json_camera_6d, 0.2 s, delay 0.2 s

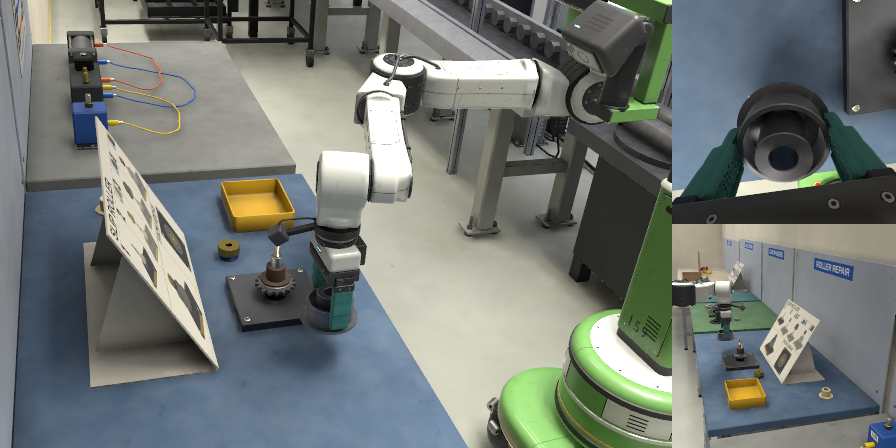R -10 128 1222, -8 87 50, -33 -49 81, 76. Base. Camera 816, 8 -87 -49
{"arm": {"position": [-0.010, 0.128, 1.222], "rotation": [-0.941, 0.099, -0.323, -0.329, -0.492, 0.806], "gripper": 0.076}, "base": [0.000, 0.000, 0.000]}

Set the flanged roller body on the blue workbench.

{"arm": {"position": [-0.004, 0.191, 1.241], "rotation": [-0.941, 0.097, -0.324, -0.328, -0.490, 0.808], "gripper": 0.066}, "base": [0.000, 0.000, 0.000]}
